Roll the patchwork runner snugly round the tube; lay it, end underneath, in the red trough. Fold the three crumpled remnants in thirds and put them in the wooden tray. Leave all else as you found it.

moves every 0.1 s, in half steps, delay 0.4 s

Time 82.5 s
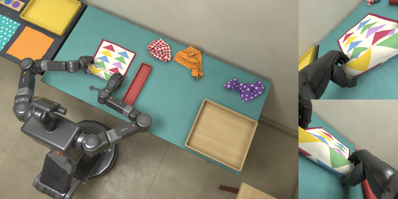C573 R442897406517591537538459583049t515515624i521578625m504578626r487578622l472575609e490861322 L394896430499600499458499409071t515496625i521410626m504410625r487409621l473408608e306861414

L497500494522500489500i500499500r500501500l500501500
L497500494521500491500t500496500i500502500m500501500
L497500494521500491500t500498500i500501500m500502500r500502500l500502501e491508495
L498502495521500491500t500496500i500504500m500505500r500504500l499501500
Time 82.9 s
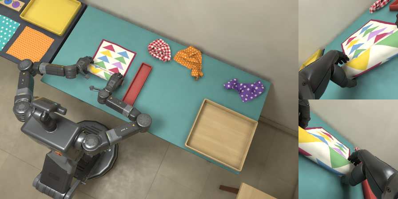C573 R442897406517591537538459583049t515515624i521578625m504578626r487578622l472575609e490861322 L393896429507599514459516410071t515496625i521410626m504410625r487409621l473408608e302864413

L498502495518500492500t500498500i500501500m500501500r500506500l499502500
L497500496513500493500t500493500i500503500m500501500
L497500496509500496500t500497500i500503500m500503500r500502500
L499500497505500498500t500498500i500502500m500502500
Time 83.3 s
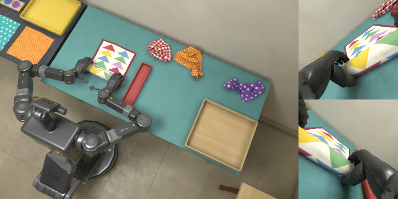C573 R442897406517591537538459583049t515515624i521578625m504578626r487578622l472575609e490861322 L393896429513595528460531414068t515494625i521411626m504411625r487411621l473411609e300866411

Lt500494500i500504500m500504500r500504500l500504500
Lt500499500i500500499m500501500r500502500l500502500
Lt500496500i500503500m500502500r500504500l500504500
Lt500503500i500499500m499500500r500498500l500497500
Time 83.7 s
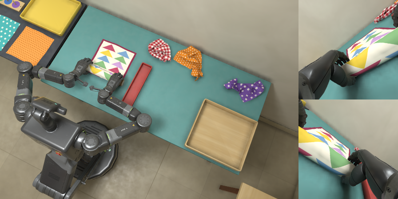C573 R442897406517591537538459583049t515515624i521578625m504578626r487578622l472575609e490861322 L393897429517592536461540417059t515489625i521415626m504415625r487416621l473414609e298868410

Lm499500500
Li500499500m500499500
Lm501500500
hold
Lt500495500i500506500m500506500r500506500l500505500
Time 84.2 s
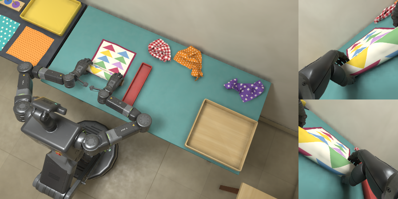C573 R442897406517591537538459583049t515515624i521578625m504578626r487578622l472575609e490861322 L393897429517591537462540417055t515487625i521417625m504417625r487418622l472415610e298869410

Lt500489500i500511500m500511500r500511500l500510500
Lt500497500i500501500m500501500r500505500l500506500
Lt500491499i500503500m500501500r500504500l500504500
Lt501486498i500505499m500502499l500502500
L498498499r500504500
Lt501487498r500502499l500502500
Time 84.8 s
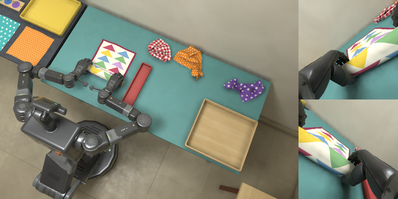C573 R442897406517591537538459583049t515515624i521578625m504578626r487578622l472575609e490861322 L393897429517591537462540417049t515486625i521422625m504422626r487422622l473419610e298868410

Li500506499m500503499
hold
Lr500501500
hold
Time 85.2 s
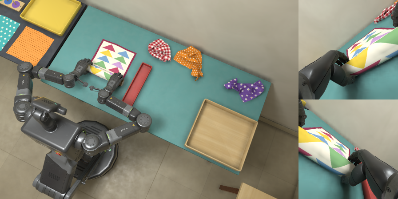C573 R442897406517591537538459583049t515515624i521578625m504578626r487578622l472575609e490861322 L393896429517591537461541417048t515485625i521422625m504421625r487422622l472424610e298868410

hold
R500496500496500503500 L498496499497500501500
R500494500494500503500 L500494500492500502500
R502490501487500507500 L501492503488500505500
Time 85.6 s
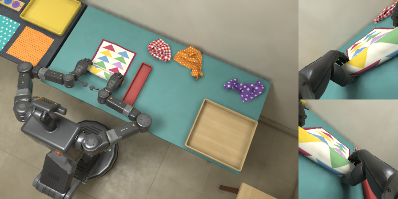C573 R442897406517591537538459583049t515515624i521578625m504578626r487578622l472575609e490861322 L393897429517591537461540417048t515485624i521421625m504421625r487421621l472425610e298868410

R502490501485500508500 L501492503485498508500
R503490504482500508500t500514498 L501492503482498508500
R503494504482500508500 L503494504479500509500
R503494504481502510500 L502494505480500507500
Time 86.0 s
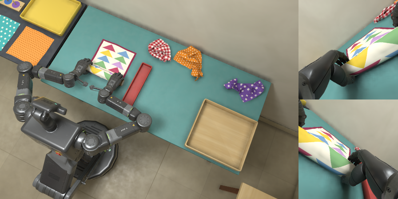C573 R442897406516592535539462584049t515515624i521578625m504578626r487578622l472575609e490861322 L393896429516592535461538416048t515485624i521421625m504421625r487421622l472425610e298868411

R503496504481502510500 L502496505482500508500
R502496505482500508500e497480514 L502496505482500508500e512482507
R502498505482500508500 L502498505482500508500
R503496506482500508500 L502498505482500508500
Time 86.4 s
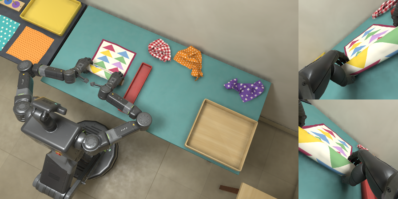C573 R442896406511597524540474588049t516515624i521578625m504579626r487578622l472575609e490858324 L393896429511597523460526412048t515485624i521421625m504421625r487421622l472425610e301865412

R504498505481500510500 L502498505482500508500
R503498506482500508500 L503498506481500510500
R503498506482500508500 L503498506481498510500
R503500506482500508500 L503498506482498508500
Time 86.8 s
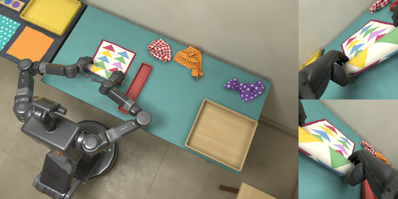C573 R443895407505599511542488590049t515515624i521579625m504579626r487578622l472575609e489854326 L394896430505599511458512410048t515485624i521421625m504421625r487421622l472425610e303863413

R503500506482500508500 L502500505482500508500
R503500506480500507500 L502500505482500508500
R503498506482500508500 L502500505482500508500
R503498506482502508500 L503500506482500508500
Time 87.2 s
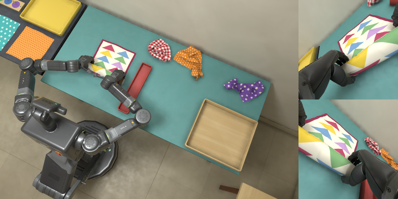C573 R443896408499600498542503591049t515515624i521579625m504579626r487578622l472575609e488853329 L394896431499600497458497409048t515485624i521421625m504421625r487421622l472425610e306861414

R503500506482502508500 L502500508482500508500
R503500506482500508500 L502500508482500508500
R503500506482500508500 L503502506481500510500
R503498506482500508500 L503502506481500510500
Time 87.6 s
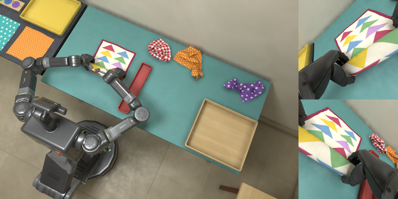C573 R444896409493599484541517589049t515515624i521579625m504579626r487578622l472575609e486852332 L395896432493599485459483411048t516485624i521421625m504421625r487421622l472425610e310860415

R503498506482500508500 L503502506482500508500
R503500506483500507500 L502500505483498507500
R503500504486500506500 L502500505486498506500
R501498503488500505500 L501500503490500506500
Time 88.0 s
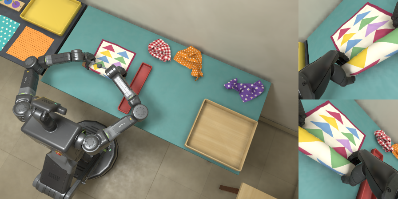C573 R444896410487595472540531586049t515515624i521579625m504579626r487578622l472575609e484852336 L395896433487595472460469414048t516485624i521421625m504421625r487421622l472425610e314859416

R502498501491502504500 L501500503493500505500
hold
L498500499
hold
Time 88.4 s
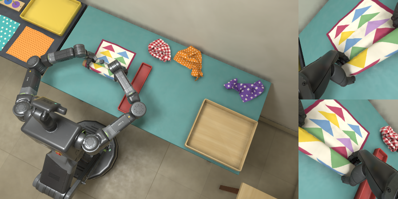C573 R445897411482590461538543582049t515515624i521579625m504579626r487578622l472575609e481851340 L396896434482590460462457418049t516485624i521422625m504421625r487421622l472425610e319858416

hold
hold
R501498498501500498500
R501496498 L498498499501500498500
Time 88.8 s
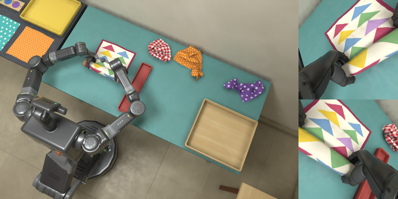C573 R445897411480588457537547580049t515515624i521579625m504579626r487578622l472575609e480851341 L396897435480588457463453420049t516485624i521422625m504421625r487421622l472425610e321857416

R501494498503500499500t500510499i500496500m500497499r500499499l500501500 L498496499504500497500t500490499i500504500m500502500r500501500l500498500
R500494500504500497500t500503500i500499500m500500499r500501499l500505500 L498496499505500498500t500497500i499500500m500499500r500499500l500494500
R501494498506500497500t500494500i500506500m500506500r500507500l500511500 L498494499506500497500t499506500i500494500m500494500r500493500l500488500
R499492497510500494500t500498500i500502500m500502500r500502500l500506500 L499492497509500496500t499503500i500497500m500498500r500497500l500494499
R497488496515500492500t500492500i500507500m500506500r500506500l500508499e513492484 L498488495515500492500t499508500i500493500m500494500r500494500l500493499e479494500
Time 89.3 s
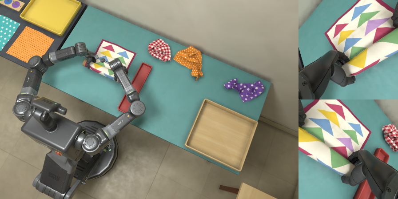C573 R445897411480589458537546580049t515515624i521579625m504579626r487578622l472575609e480851341 L396897435481588457463453420049t516485624i521422625m504421625r487421622l472425610e321858416

R496486495522500489500t500498500i500502500m500501500r500501500l500502500 L498486492522500489500t500502500i500498500m500498500r500499500l500499499
R498480492524500488500t500493500i500506500m500506500r500507500l500506499 L495480493524500488500t500506500i500494500m500493500r500494500l501497500
R496478491526500489500t500498500i500502500m500502500r500502500l500502500 L498478492524500488500t500502500i500498500m500498500r500498500l500498500
R496472491526500489500t500494500i500506500m500506500r500506500l500505499 L498474492526500489500t500506500i500494500m500494500r500494500l500494499
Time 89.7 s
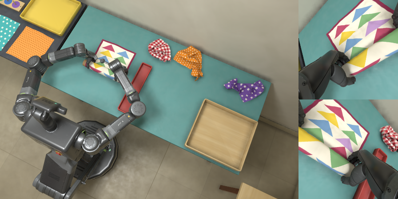C573 R445896412482591462538542582055t515512624i521582626m504583625r487583622l472584610e481851340 L396896435482591461462457418055t515488624i521418625m504418625r487416622l472415610e319858416

R496470491524500488500t500497500i500502500m501503500r500502500l500502499 L496472491527500487500t500503500i500498500m500498500r500498500l500497499
R494470490524500488500t500496500i500504500m501504500r500504500l501503499 L494470490525500486500t500504500i500496500m500496500r500496500l500497499
R494472490524500488500t500497500m500503500r500503500l500503499 L495470488524500488500t500503500l500497499
R491474486524498488500 L494472486524500488500
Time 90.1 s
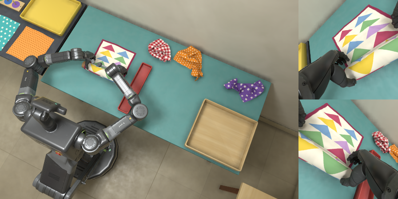C573 R445893411489597476541526587066t515506625i521587626m503587625r487588622l472590609e484849335 L395893435489596476459474412066t515494625i521412625m504412625r487412622l473411609e313857416

R493476483524500488500i500501500l500502499 L493476483524500488500i500499500m500499500r501498500
R493478480526500489500t500499500 L490478481524500488500m500499500
R491480479526500489500i500501500m500501500r501501500e513496480 L491478479524500488500t500501500i500499500m500499500r500499500l500499500
R489480478524500488500 L491480479524500488500e480498499
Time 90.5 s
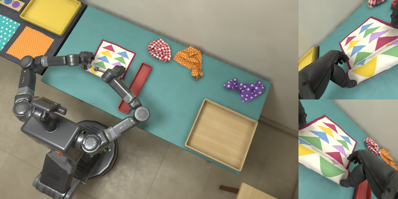C573 R444888410497600494542507590075t515502625i521592626m504592625r487592622l473593608e487848331 L395888434498600494458494409075t515498625i521408625m504408625r487408622l472407608e308856415

R489480478525500486500t500499500r500501500l499503499 L489482478524500488500i500499500m500499500
R489480478524500488500 L489480478526500489500
R489482478524500488500i499501500m500501500r500501500l499503499 L489482478524500488500i500499500m500499500r500499500l500498499
R492484482522500489500 L492484482524500490500
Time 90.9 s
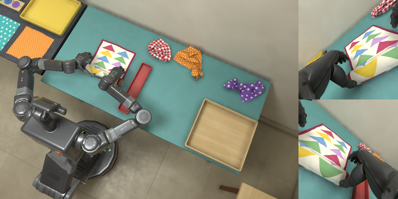C573 R443883408505599512542487590077t515501625i522593626m504593625r487593622l473592608e490848327 L394883431506599511458513410077t515500625i521407625m504407625r488406622l472406607e304857415

R492486485519500490500 L492486485519500490500
R493488487515500492500 L493490487515500492500
R495492488512500495500 L494492490512500495500
hold
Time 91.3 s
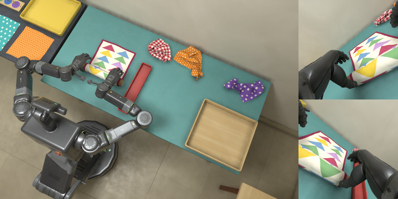C573 R441880404513595529540468586079t515500625i521593626m504594625r487594622l472595607e491849325 L392880427514595528460532414079t515500625i521406625m504406625r487406622l473406608e301857414

hold
hold
hold
Lt517493501i500491498m500496500r500499500
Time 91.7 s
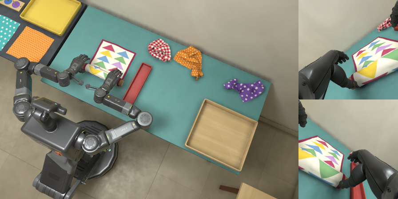C573 R440877402518590539538457582080t515500625i521594626m504594625r488595622l472595607e491850324 L391878425519590539462544418079t515500625i521406625m504406625r487405622l473407608e299859414

Lt545466495i502475491m500483500r500490499l498495498
Lt556440478i504464483m500462493r498476495l494487493
Lt535423459i504468481m500455484r496460482l491480487
Lt497428456i504476481m501463479r496465480l490476480
Lt483455471r498482488l492481483
